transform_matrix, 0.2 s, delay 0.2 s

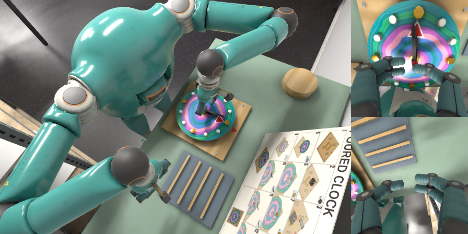R 387 -239 975, 1 1 -100, -1 -100 -1, 20, tips 0 -19 129, 12 18 131, -12 17 130. L 330 74 920, 1 -2 -100, 17 -99 2, 13, tips 0 14 125, 12 -16 130, -12 -16 131. Base. Camera 531 -219 1594, -35 25 -90, 74 67 -10
right matrix: 1.000 -0.006 0.007 0.387 -0.006 -1.000 0.013 -0.239 0.007 -0.013 -1.000 0.975; gripper: 0.020; thumb: 0.000 -0.019 0.129; index: 0.012 0.018 0.131; middle: -0.012 0.017 0.130
left matrix: 0.986 0.169 0.013 0.330 0.169 -0.985 -0.016 0.074 0.010 0.018 -1.000 0.920; gripper: 0.013; thumb: 0.000 0.014 0.125; index: 0.012 -0.016 0.130; middle: -0.012 -0.016 0.131
base: 0.000 0.000 0.000

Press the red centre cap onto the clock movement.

right matrix: 1.000 -0.006 0.007 0.388 -0.006 -1.000 0.013 -0.238 0.006 -0.013 -1.000 0.975; thumb: 0.000 -0.020 0.130
left matrix: 0.986 0.168 0.001 0.328 0.168 -0.986 0.006 0.078 0.002 -0.005 -1.000 0.906; gripper: 0.025; thumb: 0.000 0.027 0.140
